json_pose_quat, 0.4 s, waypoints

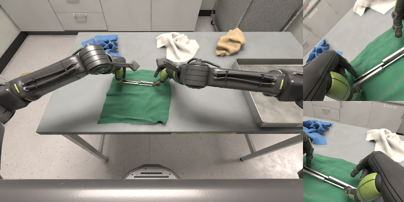R 489 -20 862, 8 51 -86, 100 -6 6, 13, tips 15 27 124, 15 66 125, 7 44 74, -10 40 66, -22 39 59. L 497 121 853, 0 0 -100, -99 14 0, 13, tips 15 -27 124, 15 -67 126, 6 -43 74, -10 -41 66, -22 -39 60. Base. Head 0 58. Camera 92 0 1327, 53 0 -85, 0 -100 0
{"right": {"position": [0.489, -0.020, 0.862], "rotation": [0.162, -0.695, -0.667, -0.213], "gripper": 0.013, "thumb": [0.015, 0.027, 0.124], "index": [0.015, 0.066, 0.125], "middle": [0.007, 0.044, 0.074], "ring": [-0.010, 0.040, 0.066], "little": [-0.022, 0.039, 0.059]}, "left": {"position": [0.497, 0.121, 0.853], "rotation": [0.001, 0.655, -0.756, 0.002], "gripper": 0.013, "thumb": [0.015, -0.027, 0.124], "index": [0.015, -0.067, 0.126], "middle": [0.006, -0.043, 0.074], "ring": [-0.010, -0.041, 0.066], "little": [-0.022, -0.039, 0.060]}, "base": [0.000, 0.000, 0.000], "head": [-0.002, 1.013]}

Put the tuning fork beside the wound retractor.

{"right": {"position": [0.515, -0.153, 0.888], "rotation": [0.041, -0.632, -0.773, -0.043], "gripper": 0.012, "middle": [0.007, 0.043, 0.074], "little": [-0.021, 0.039, 0.059]}, "left": {"position": [0.528, 0.170, 0.876], "rotation": [0.000, 0.549, -0.836, 0.001], "index": [0.015, -0.066, 0.126], "middle": [0.006, -0.044, 0.074], "little": [-0.021, -0.039, 0.060]}}
